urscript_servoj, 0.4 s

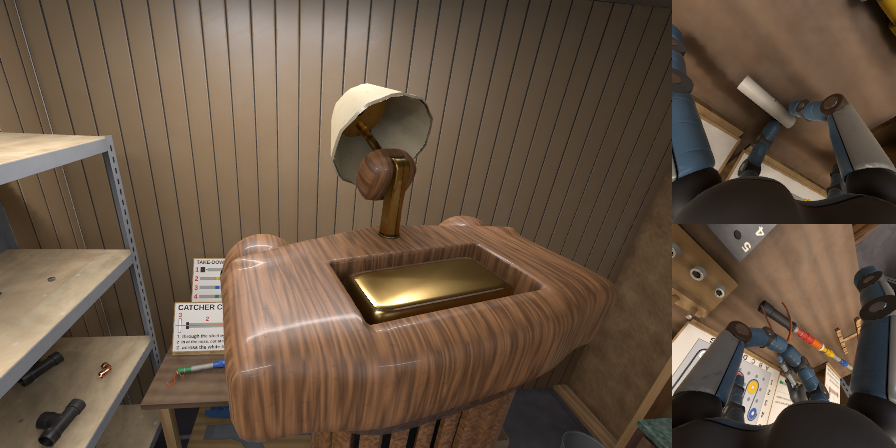R joints 67 43 -89 116 56 -98 -42, 571 -195 199, 3 26 -96, 9 96 26, 0, tips 0 -8 162, 121 0 174, 0 8 162, -121 0 175. L joints 8 42 -40 49 26 -84 8, 795 123 19, 0 0 -100, -97 24 0, 26, tips 0 24 178, 143 0 160, 0 -22 177, -143 0 160. Torso joints 562. Base. Camera -453 298 1127, 86 -33 -39, -33 -94 5
servoj([1.1717, 0.7433, -1.5490, 2.0291, 0.9852, -1.7161, -0.7259]) # right
rq_move(255) # right
set_thumb([0.000, -0.008, 0.162]) # right
set_index([0.121, 0.000, 0.174]) # right
set_middle([0.000, 0.008, 0.162]) # right
set_ring([-0.121, 0.000, 0.175]) # right
servoj([0.1326, 0.7396, -0.6984, 0.8564, 0.4505, -1.4747, 0.1366]) # left
rq_move(221) # left
set_thumb([0.000, 0.024, 0.178]) # left
set_index([0.143, 0.000, 0.160]) # left
set_middle([0.000, -0.022, 0.177]) # left
set_ring([-0.143, 0.000, 0.160]) # left
set_torso([0.562])
set_base([0.000, 0.000, 0.0000])

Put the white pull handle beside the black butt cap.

set_thumb([0.000, -0.005, 0.160]) # right
set_index([0.121, 0.000, 0.175]) # right
set_middle([0.000, 0.003, 0.159]) # right
servoj([0.1307, 0.7401, -0.6983, 0.8552, 0.4504, -1.4736, 0.1377]) # left
rq_move(216) # left
set_thumb([0.000, 0.025, 0.179]) # left
set_index([0.146, 0.000, 0.157]) # left
set_middle([0.000, -0.025, 0.179]) # left
set_ring([-0.146, 0.000, 0.157]) # left
set_base([0.000, 0.000, -0.0003])
